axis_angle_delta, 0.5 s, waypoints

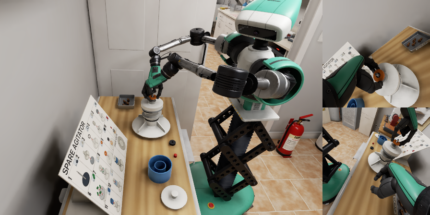R 450 -190 139, -21 4 -98, 17 99 0, 8, tips 15 30 124, 15 63 125, 6 43 74, -10 40 66, -22 39 60. L 510 24 212, 0 0 -100, -100 -1 0, 31, tips 15 -22 124, 24 -68 125, 6 -66 125, -11 -43 56, -22 -42 51. Base. Camera 571 923 751, -10 -83 -56, -99 8 6

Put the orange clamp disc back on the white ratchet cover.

right position: 0.0 0.0 0.0; gripper: 0.8; thumb: 0.0 0.0 0.0; index: -0.1 0.0 0.0; middle: 0.0 0.0 0.0; ring: 0.0 0.0 0.0; little: 0.0 0.0 0.0
left position: 0.0 0.0 -0.2; rotation: -0.26 -0.96 -0.05 0.2; gripper: 1.6; thumb: 0.1 -1.2 -0.2; index: -0.1 0.7 -0.2; middle: 0.0 0.3 -0.1; ring: 0.0 0.0 0.0; little: 0.0 0.0 0.0
